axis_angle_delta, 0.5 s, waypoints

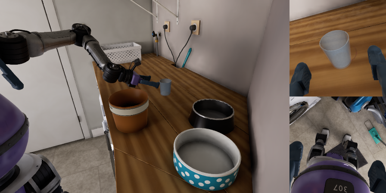R 371 63 276, 0 0 -100, 0 -100 0, 100. L 423 644 89, 56 73 -39, 79 -61 0, 88. Camera 791 -14 398, -48 75 -46, 86 51 -6

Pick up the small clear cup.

right position: 0.0 0.0 0.0
left position: 0.3 1.5 -2.0; rotation: 0.77 -0.64 0.01 8.7
